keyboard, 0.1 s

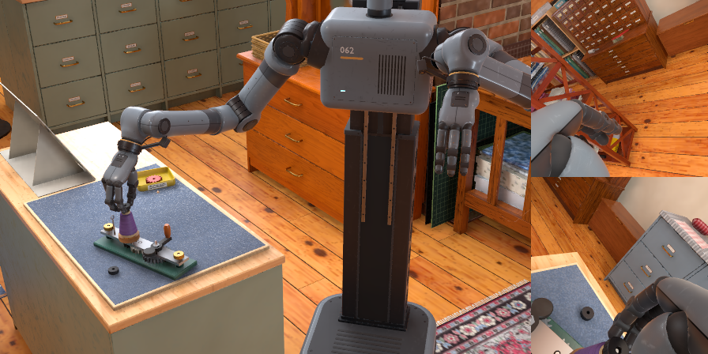R -396 940 1711, 0 100 0, -50 0 -86, 19, tips 16 30 123, 25 66 125, 6 65 124, -13 40 59. L 352 662 1376, 1 100 0, 28 0 96, 96, tips 17 13 122, 29 -106 123, 6 -107 125, -18 -107 121. Base. Camera 1094, -1 45 89, 100 3 0

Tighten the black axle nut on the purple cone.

R> s1 e13 x15
